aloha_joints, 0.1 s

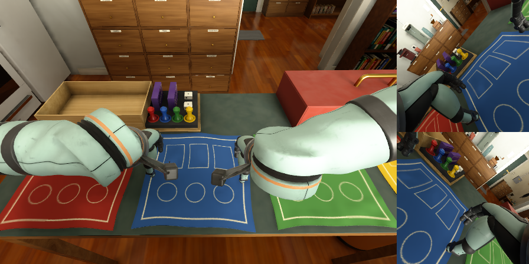R joints 135 59 -110 136 -143 84 -89, 483 -96 42, 0 0 -100, 100 -4 0, 51, tips 13 8 105, 18 71 106, 4 71 106. L joints 90 57 -57 134 96 -123 130, 491 98 54, 0 1 -100, -100 4 0, 51, tips 12 -7 104, 18 -71 106, 3 -71 105. Torso joints 93. Base. Head 0 28. Camera 266 0 401, 66 0 -75, 0 -100 0
[1.565, 1.000, -0.996, 2.344, 1.678, -2.142, 2.265, 0.64, 0.012, -0.007, 0.104, 0.018, -0.071, 0.106, 0.003, -0.071, 0.105, 2.349, 1.026, -1.914, 2.366, -2.504, 1.458, -1.547, 0.63, 0.013, 0.008, 0.105, 0.018, 0.071, 0.106, 0.004, 0.071, 0.106, 0.093, 0.000, 0.000, 0.000, 0.002, 0.488]

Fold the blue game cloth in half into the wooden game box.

[1.494, 0.976, -1.016, 2.344, 1.577, -2.123, 2.249, 0.64, 0.012, -0.007, 0.104, 0.018, -0.072, 0.106, 0.003, -0.071, 0.105, 2.313, 1.005, -1.934, 2.365, -2.559, 1.458, -1.511, 0.63, 0.013, 0.007, 0.105, 0.018, 0.071, 0.106, 0.004, 0.071, 0.106, 0.094, 0.000, 0.000, 0.000, 0.002, 0.488]
